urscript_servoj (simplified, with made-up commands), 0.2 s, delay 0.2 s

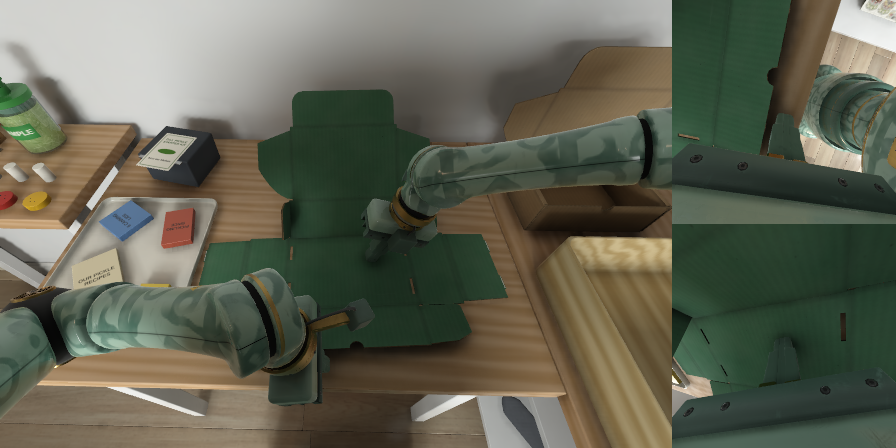R joints 103 30 -117 102 109 -52 78, 476 -68 16, 0 35 -94, 4 -94 -35, 0. L joints 55 24 -77 137 92 -124 55, 282 21 29, 6 -24 -97, -100 -4 -5, 0. Torso joints 262. Base. Head 0 52. Camera 172 0 490, 62 0 -78, 0 -100 0
right: servoj([1.8014, 0.5310, -2.0506, 1.7800, 1.9095, -0.9094, 1.3531])
right: rq_move(255)
left: servoj([0.9615, 0.4208, -1.3452, 2.3996, 1.6019, -2.1678, 0.9563])
left: rq_move(255)
set_torso([0.262])
set_base([0.000, 0.000, 0.0000])
set_head([0.0001, 0.9018])

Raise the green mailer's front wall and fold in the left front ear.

right: servoj([1.7788, 0.5224, -2.0570, 1.7644, 1.8935, -0.8975, 1.3474])
left: servoj([0.9344, 0.4303, -1.3275, 2.3491, 1.5735, -2.1337, 0.8681])
set_base([0.000, 0.000, 0.0001])
set_head([-0.0018, 0.9020])
